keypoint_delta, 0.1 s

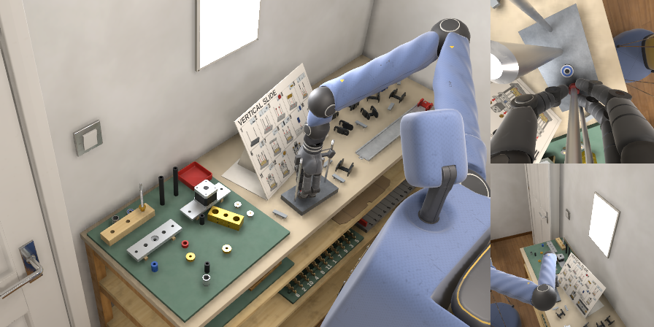R 272 1433 1420, -4 100 -2, 28 -1 -96, 10, tips 0 -18 177, 15 15 178, -15 14 178. Base. Camera 2334, 4 68 73, 100 -6 0

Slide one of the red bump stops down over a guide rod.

R500500500498500505501500496t500498500i500502500m500502500 B500500500
